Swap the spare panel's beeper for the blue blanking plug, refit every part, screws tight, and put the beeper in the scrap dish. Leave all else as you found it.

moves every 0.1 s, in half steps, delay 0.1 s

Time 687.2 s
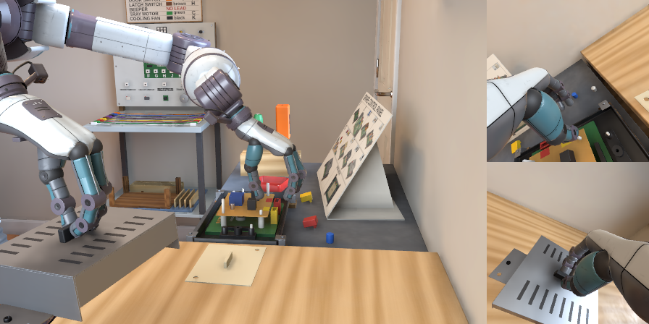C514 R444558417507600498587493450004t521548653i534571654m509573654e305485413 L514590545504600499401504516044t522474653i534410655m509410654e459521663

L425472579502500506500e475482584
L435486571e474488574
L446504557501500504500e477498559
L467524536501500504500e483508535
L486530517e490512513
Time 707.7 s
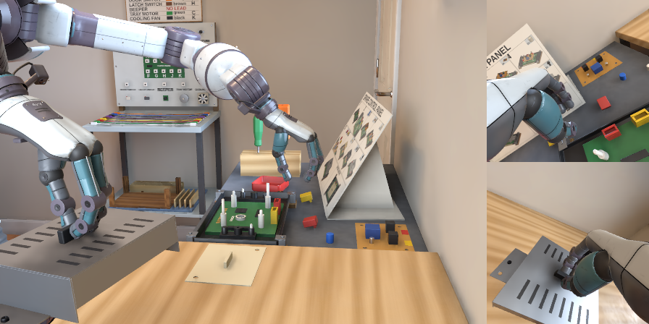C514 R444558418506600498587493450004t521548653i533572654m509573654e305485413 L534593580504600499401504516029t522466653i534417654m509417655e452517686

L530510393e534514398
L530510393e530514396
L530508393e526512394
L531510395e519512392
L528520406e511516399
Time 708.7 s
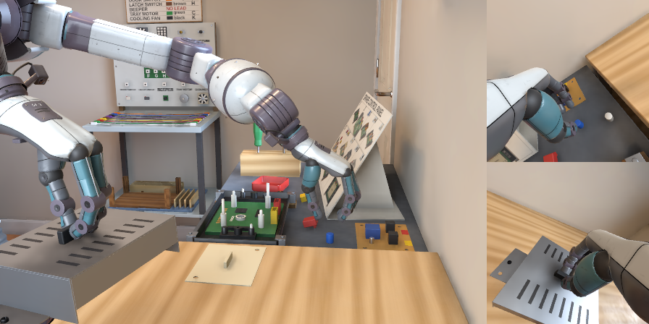C514 R444558417507600498587493450004t521548653i533572654m509573654e305485413 L547602536504600500401504515029t522466653i534417654m509417655e462524640

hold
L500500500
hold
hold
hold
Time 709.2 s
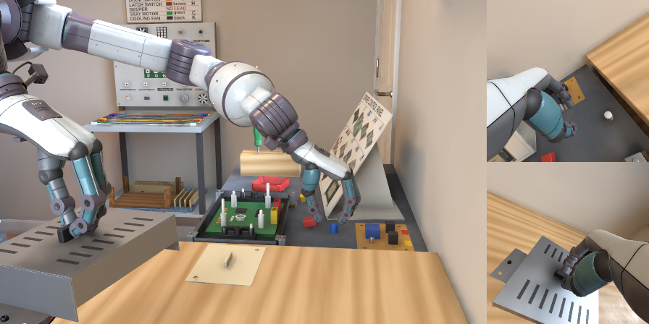C514 R444558417507600498587493450004t521548653i533572654m509573654e305485413 L546603536505600499401505516029t522466653i534417654m509417655e462525640

hold
L502500506499494498500
L503500513499488498500
L508500525500476500500
L511498535500468500500
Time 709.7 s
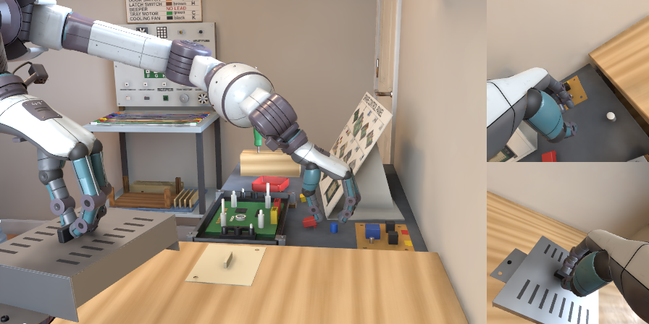C514 R444558417507600498587493450004t521548653i533572654m509573654e305485413 L547603538505600499401505510029t522466653i534417654m509417655e462525641

L512500539500462500500
L512500542502460499500e501500489
L512500539503460500500e501498483
L511498538503462500500e501498483
L509502529501470502500e498502486
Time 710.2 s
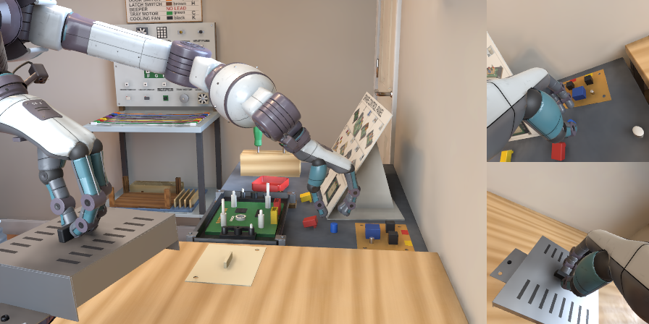C514 R444558418507600498587493450004t521548653i533572654m509573654e305485413 L550603548505600501403505477029t522466653i534417654m509417655e461526639

L507500520500480500500
L503500510502490499500
hold
hold
hold
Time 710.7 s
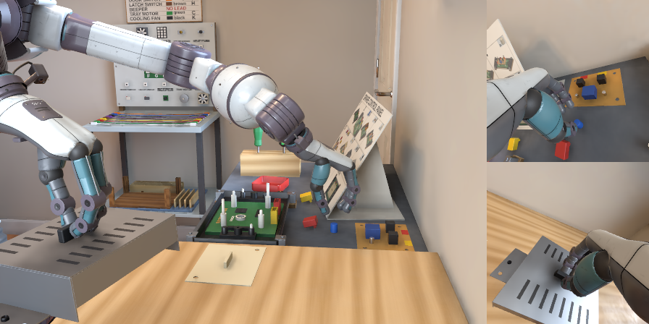C514 R444558418507600498587493450004t521548653i533572654m509573654e305485413 L551603552505600502407506464029t522466653i534417654m509417655e461527637

L499510498
L497522500
L496538501
L497544500498500501500
L499540498
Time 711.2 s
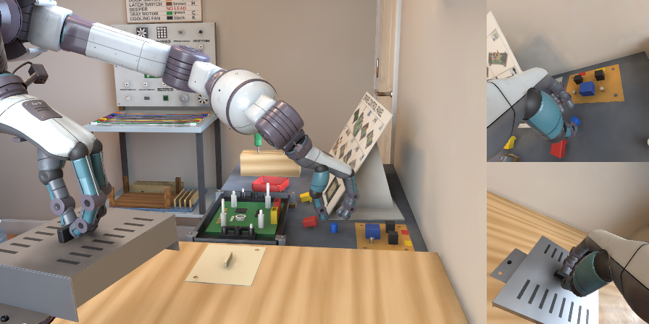C514 R444558417507600498587493450004t521548653i533572654m509573654e305485413 L551609552505600502407505465029t522466653i534417654m509417655e460529636

L500528500
L500514500
L500504503
hold
hold
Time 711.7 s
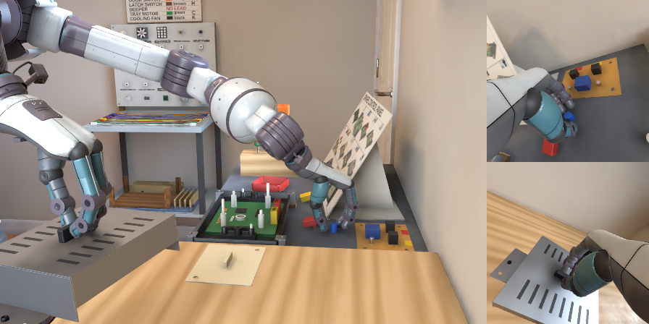C514 R444558417507600498587493450004t521548653i533572654m509573654e305485413 L551614552504600502407505465029t522466653i534417654m509417655e459532635

L500500500t500499500i500501500m500502500
Lt500495500i500504500m500505500
Li500504500m500505500
Li500504500m500505500
Lt500497500i500504500m500505500
Lt499497500i500504500m500505500
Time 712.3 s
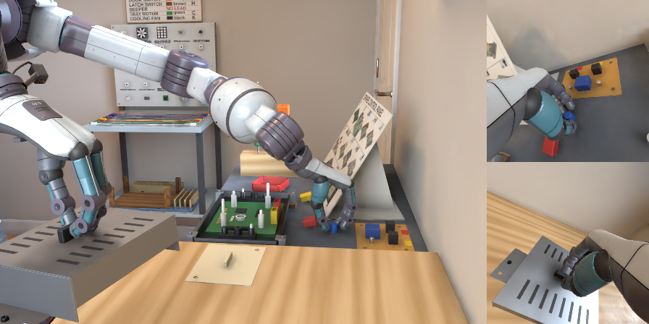C514 R444558417507600498587493450004t521548653i533572654m509573654e305485413 L551614552504600502407505464019t522462653i534421654m509423655e459532635

Li500505500m500505500
Lt500497500i500505500m500505500
Lt500497500i500505500m500505500
Lt500497500i500505500m500506500
Lt500501500i500501500m500501499
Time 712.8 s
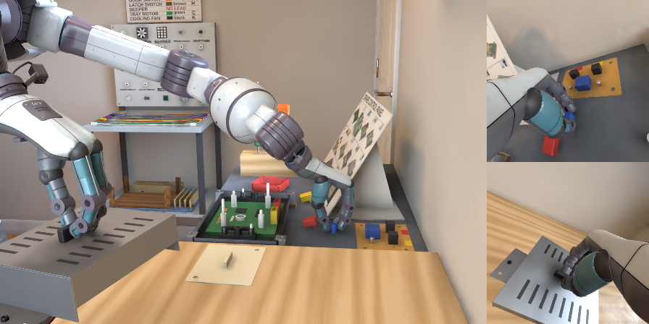C514 R444558417507600498587493450004t521548653i533572654m509573654e305485413 L551614552505600502407505464009t521459653i534428655m509430655e459532635

Lt501496499i499501499m500502498
Lt501491497i499503498m500503497
Lt501487496i499504498m499505498
L500498500t501489497
L500484500i499505498e505486503
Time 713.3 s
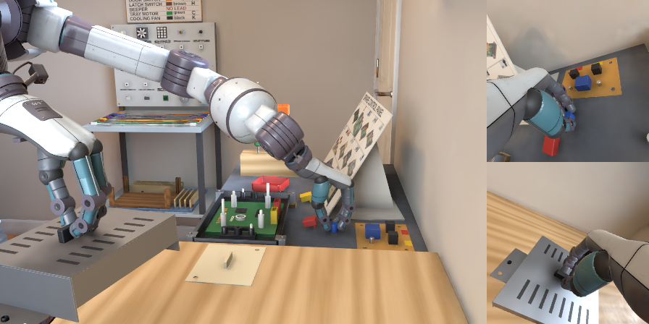C514 R444558417507600498587493450004t521548653i533572654m509573654e305485413 L551614552504600502407505464006t522457652i534428654m509432654e459532635

L498466501i499506498e508478509
L491444502502502499500i499507498e509470523
L475436505500506500500e508470540
L442442509500516500500e504474570
L411456515500524503500e495480593
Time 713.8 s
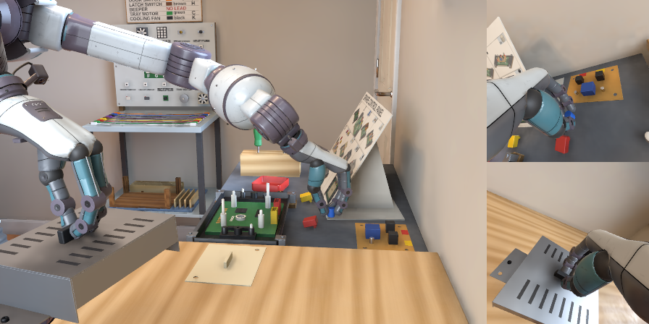C514 R444558417507600498587493450004t521548653i533572654m509573654e305485413 L548602552506600501406506467005t522456652i534428654m508433654e461527640

L386470520500530503500e490488603
L385470522500532503500e488486600
L383472520500532503500e484486592
L382474519500532503500e482484584
L382476519500534503500e479484578
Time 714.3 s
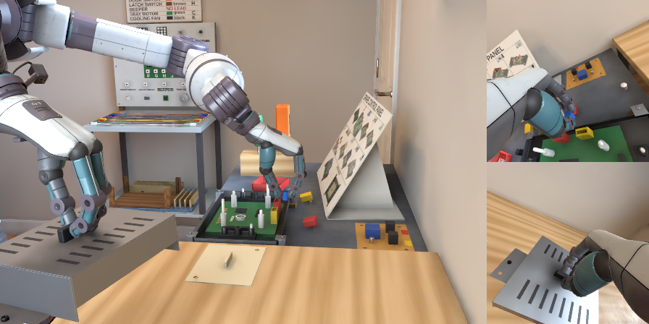C514 R444558418507600498587493450004t521548653i533572654m509573654e305485413 L520594557506600500400506493005t522456652i534428654m508433654e459523664

L385488519501532504500e479490571
L408520515501526504500e479508549
L435554510500518503500e481524530
L465566506500510503500e486530512
L487552500e491524502
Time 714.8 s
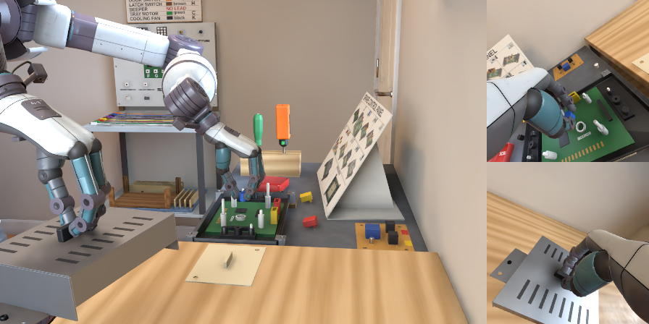C514 R444557418507600498587493450004t521548653i533572654m509573654e305485413 L497598561506600499401506515005t522456652i534428654m508433654e454523679

L500528500
L500510500t500491497i498507498m500502499
hold
hold
hold
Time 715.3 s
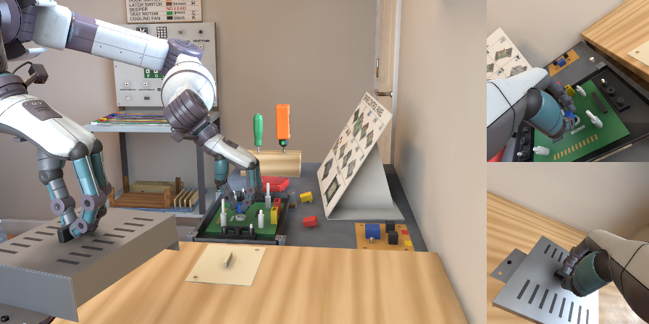C514 R444558418507600498587493450004t521548653i533572654m509573654e305485413 L496603561505600499401505516005t521456652i534428655m508433654e452526679

L500504503502500499500
L498506504505500496500
L498508501513500497500
L497508497519500497500
L499510493519500497500
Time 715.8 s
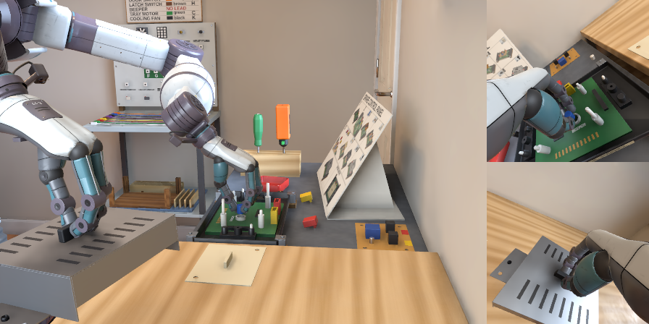C514 R444558418507600498587493450004t521548653i533572654m509573654e305485413 L496605561506600505401506516005t521456652i534428655m508433654e453527678

L499512496513500497500
L500510494
L498504494
L499502496493500501500
L499500498486500502500e491502523
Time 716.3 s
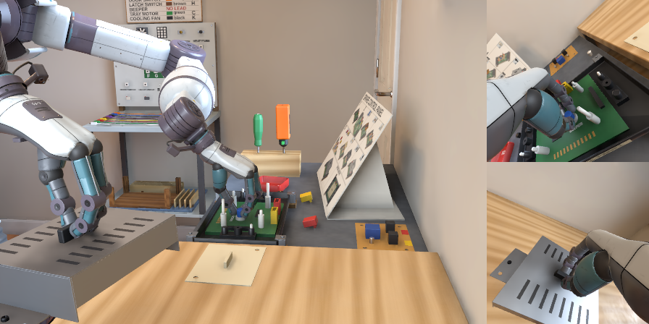C514 R444558418507600498587493450004t521548653i533572654m509573654e305485413 L496607560508599512402506517005t521456652i534428655m508433654e455527671

L500502503480500504500
L500502506477500504500
L500504506480500504500
L500504506481500503500
L501506504
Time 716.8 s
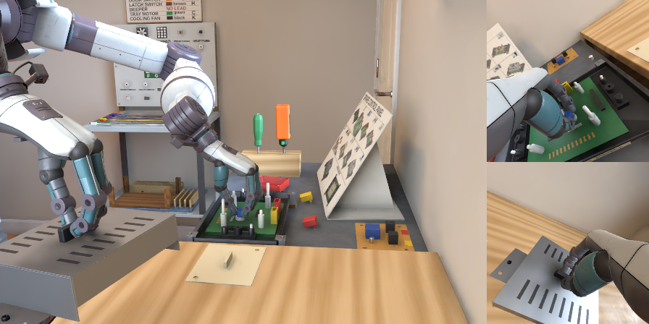C514 R444558418507600498587493450004t521548653i533572654m509573654e305485413 L496607561505600496401506515005t520456652i534428655m508433654e451529680

L500506503
Li499508497m501501500
L498506501
hold
hold
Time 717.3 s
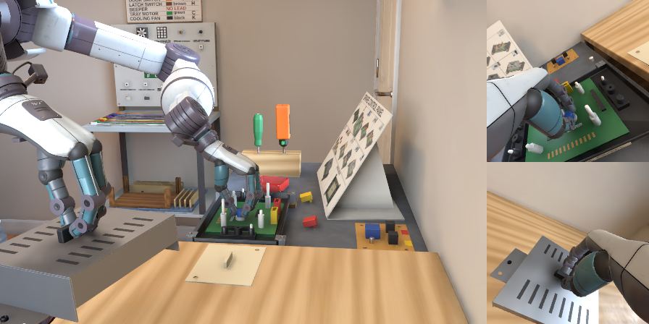C514 R444558417507600498587493450004t521548653i533572654m509573654e305485413 L496607561505600492401506515005t520456652i534429654m509433653e450530682

Lt501493498i498505498
Lt500498499i499502499m500501500
Lt500501500i500499500m500499500
hold
Lt500501500i500499500m500498500
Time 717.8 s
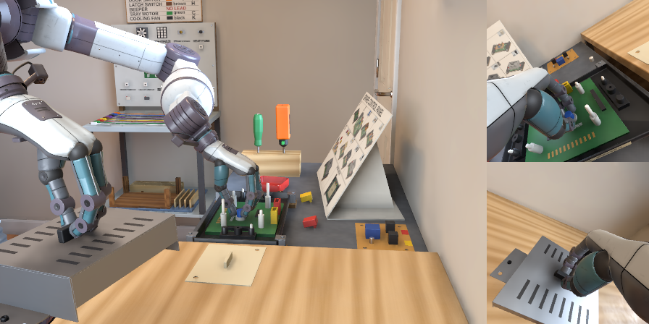C514 R444558418507600498587493450004t521548653i533572654m509573654e305485413 L496607561505600492401506515007t521458652i534428654m509432653e449530682

Li500499500
Lt500503500i500497500m500496501
L500504500t500507501i500492500m500488502
Lt501510501i500488500m500481502
Lt501512501i499488500m500478502
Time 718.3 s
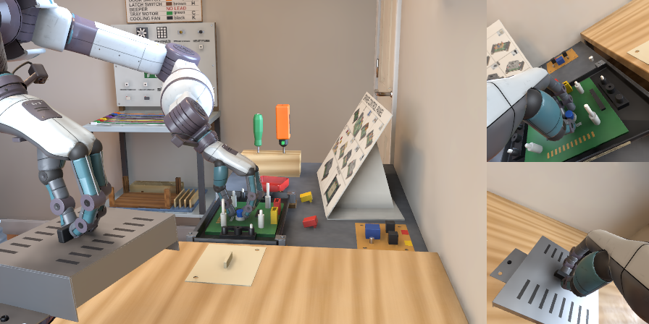C514 R444558418507600498587493450004t521548653i533572654m509573654e305485413 L496608561505600492401506515017t520462653i534422654m509428652e449530682

Lt501512500i499490500m500477501
Lt500507500m500492500
Lm501500500
Lm500505500
hold
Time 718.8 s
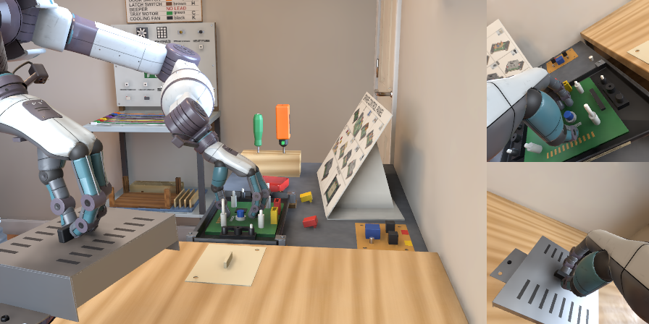C514 R444558417507600498587493450004t521548653i533572654m509573654e305485413 L496608561505600492401506515045t521475653i533410654m509407654e449530682

hold
L500498500
L500484500
L500468500e505480506
L503448500e509468508
L510438499e511464504
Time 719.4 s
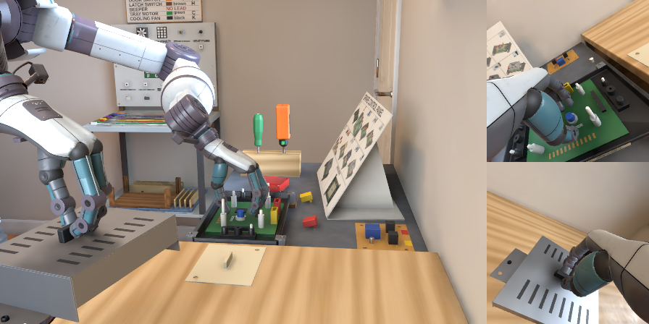C514 R444558417507600498587493450004t521548653i533572654m509573654e305485413 L496605561505600492401506515045t521475653i533410654m509409654e450529683

L536444493501500502500e515468493
L567460483e521472475
L593484476503500503500e525480458
L607496472504500502500e526486447
L613502472504500502500e525490440
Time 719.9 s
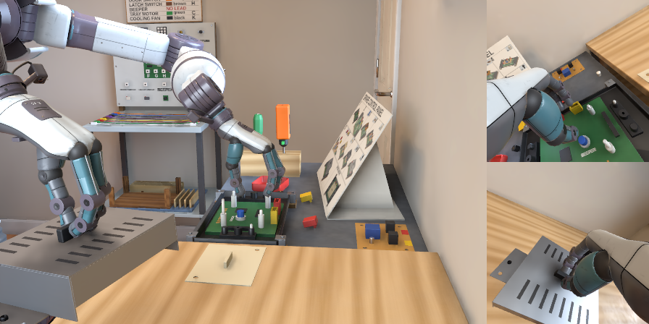C514 R444558418507600498587493450004t521548653i533572654m509573654e305485413 L508594558504600493401505515045t521475653i533410654m509409654e454521679

L613502472503500500500e522492437
L611502474503500500500e521494432
L613502472e520494425
L613504472503500500500e518496419
L613504472e517498412
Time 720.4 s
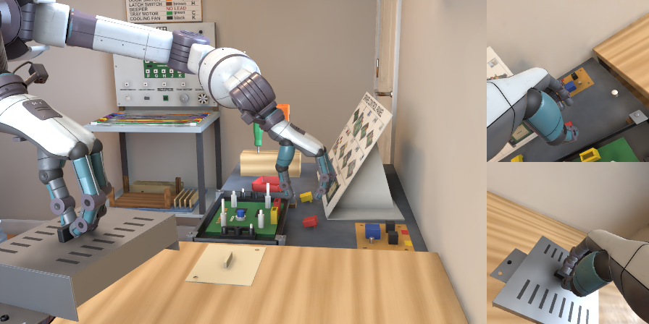C514 R444558418507600498587493450004t521548653i533572654m509573654e305485413 L537594551501600496401501516045t521475653i533410654m509409654e460519661

L612506471503500500500e515500403
L610508472503500497500e510502394
L601516474503500497500e504508387
L587528479e495514389
L554540486
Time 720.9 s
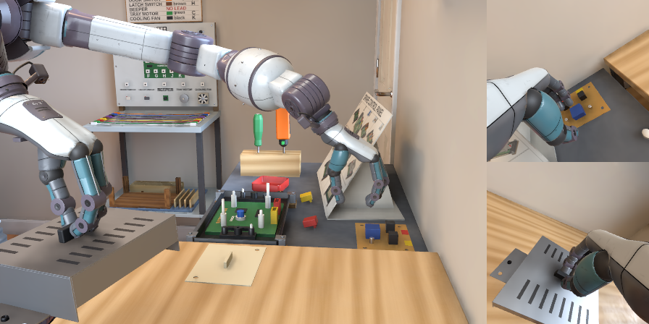C514 R444557417507600498587493450004t521548653i533572654m509573654e305485413 L564596544499600499401499516045t521475653i533410654m509409654e463518635

L525538495
L506526500
L501510504500500497500
L500500503
hold
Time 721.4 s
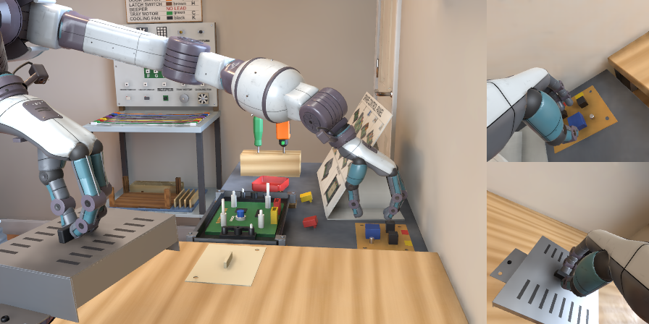C514 R444558418507600498587493450004t521548653i533572654m509573654e305485413 L572603543500600499401500516044t521475653i533410654m509409654e462522623

hold
hold
hold
L500500500
L500506500
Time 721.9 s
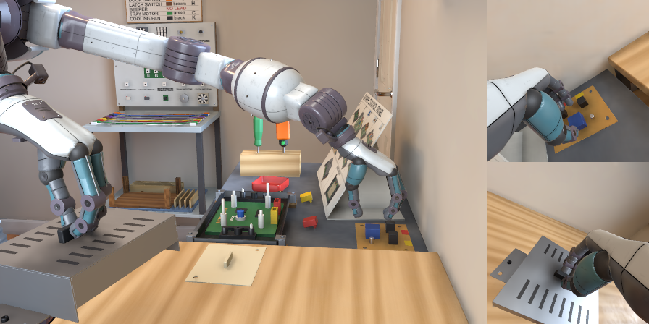C514 R444558417507600498587493450004t521548653i533572654m509573654e305485413 L572603543500600500401500516044t521475653i533410654m509409654e462522623

L500516500
L502530499
L502540499
L500544497
L500536500
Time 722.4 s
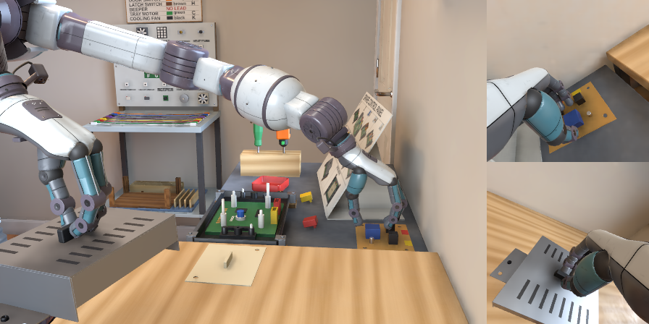C514 R444558417507600498587493450004t521548653i533572654m509573654e305485413 L572610543500600500401500516044t521475653i533410654m509409654e461525620

L500520500502500499500
L500508500
L500502500
hold
hold
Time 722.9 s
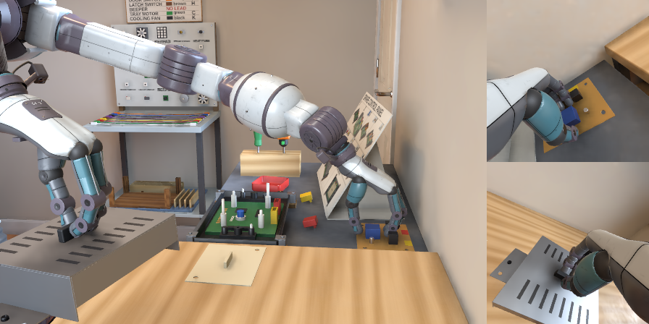C514 R444558417507600498587493450004t521548653i533572654m509573654e305485413 L572614543500600500401500516044t521475653i533410654m509409654e459528617

Lt500496500i500503500m500503500
Lt500495500i500504500m500504500
Lt500495500i500504500m500504500
Lt500496500i500504500m500504500
Lt500496500i500504500m500504500
Lt500496500i500504500m500504500
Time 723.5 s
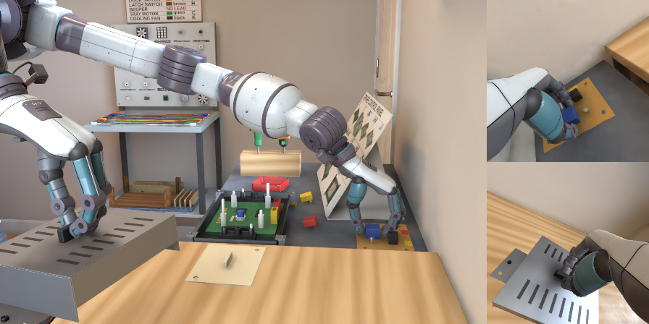C514 R444558417507600498587493450004t521548653i533572654m509573654e305485413 L572614543500600500401500516035t521469653i533414654m509414654e459528617

Lt500501500i500504500m500504500
Li500505500m500504500
Lt500499500i500501500m501500500
Lt501486497i500503499m500503499
Lt502475493i499507497m500507497
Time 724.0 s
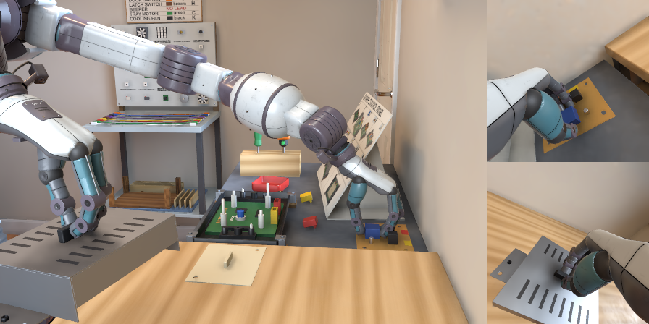C514 R444558417507600498587493450004t521548653i533572654m509573654e305485413 L572614543500600500401500516030t521470654i534419655m509419654e459528617

Lt503469490i498513496m499513495
L500492500t503472491
L500478500i498514496m499514495
L496456501e512472527
L489436499e516462541
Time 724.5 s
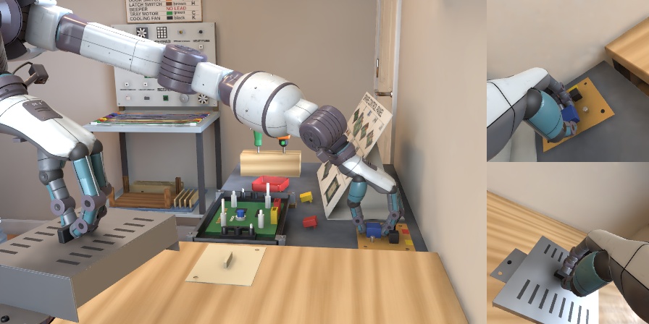C514 R444558417507600498587493450004t521548653i533572654m509573654e305485413 L572612543500600501401500516026t521465653i533418654m509418654e460527618

L468426496
L434430490
L410436487
L399444486e507470573
L396450486e505472561
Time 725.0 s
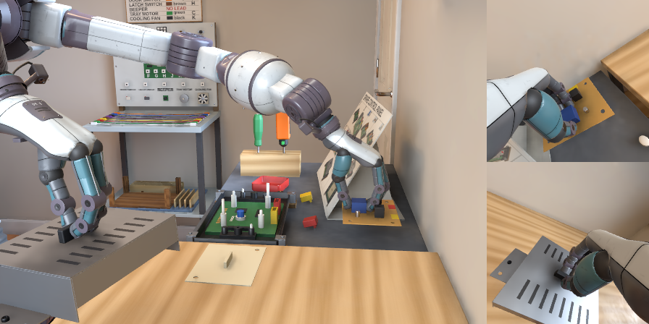C514 R444558417507600498587493450004t521548653i533572654m509573654e305485413 L561596541501600500401501516026t521465653i533418654m509418654e463519635

L396452489e501474554
L392460497e498482554
L391460508e497482558
L392468524e493486563
L395474540e490488569
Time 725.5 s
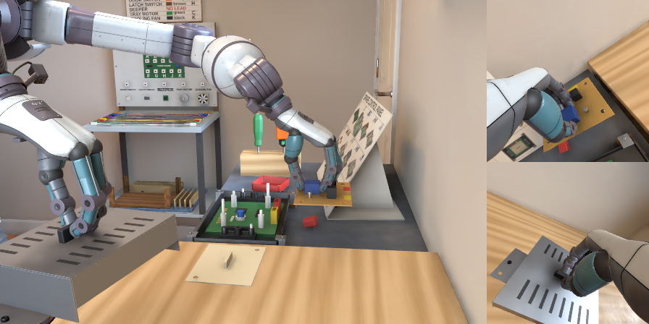C514 R444558417507600498587493450004t521548653i533572654m509573654e305485413 L534584539501600500401501516026t522465653i533418654m509418654e463513651

L401480553e485490575
L407490566e482494581
L410496574e477498585
L414500578e473498586
L422510572e471502577
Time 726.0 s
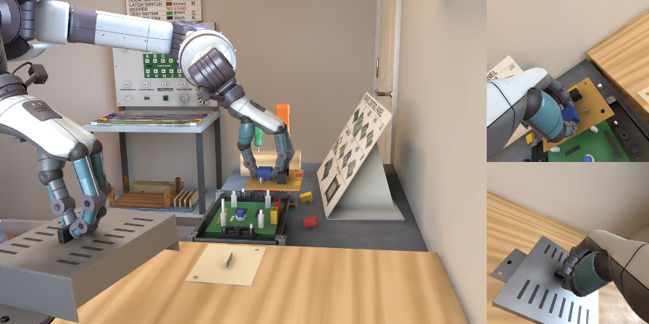C514 R444558417507600498587493450004t521548653i533572654m509573654e305485413 L509580553501600500401501516026t522465653i533418654m509418654e459511671

L435528563e471512561
L454544542e478520539
L478544521e487520516
L494532505e496516501
L502514499e500506497
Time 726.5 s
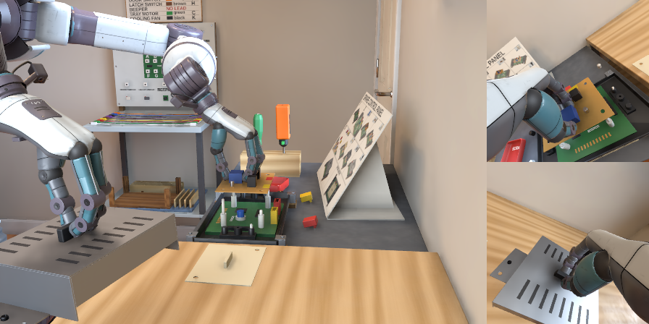C514 R444558418507600498587493450004t521548653i533572654m509573654e305485413 L495587566500600500401500516026t522465653i533418654m509418654e453515685

L500506500
hold
hold
Ri498484494m499489495
hold
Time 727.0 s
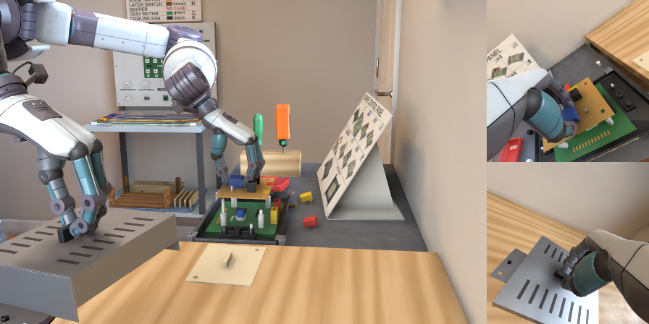C514 R444558418507600498587493450004t521548653i533572654m509573654e305485413 L495589566500600500401500516026t522465653i533418654m509418654e453516684

hold
L497502500500500497500
L497504500500500494500
L497510500
L500510500
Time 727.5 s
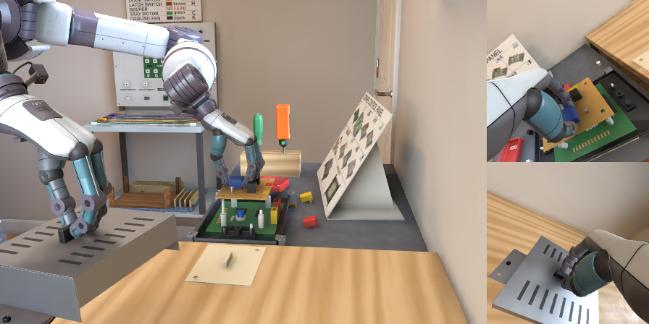C514 R444558417507600498587493450004t521548653i535571654m508573654e305485413 L495590566502600501401502516026t522465653i533418654m509418654e453516684

L500512500
L500512500
hold
hold
hold
